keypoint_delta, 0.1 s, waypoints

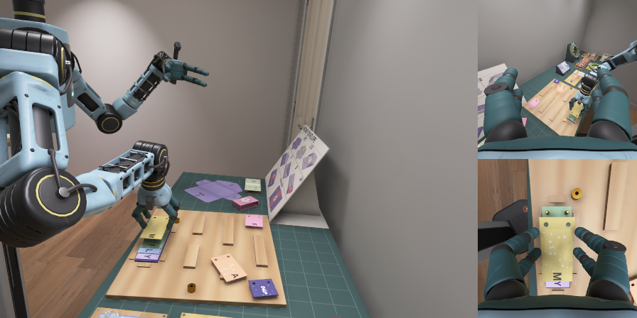R -198 418 743, 0 95 32, 100 0 1, 51, tips 19 -34 131, 19 33 131, -19 34 131, -19 -35 131. L -170 28 994, 53 16 -83, -83 -8 -55, 112, tips 19 66 131, 19 -66 131, -19 -66 131, -19 66 131. Base. Camera 481, 2 29 96, 100 -7 0

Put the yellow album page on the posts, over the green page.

R500504518504500500495500501t500500500i500500500m500495500r500507499 L500500500 B500500500
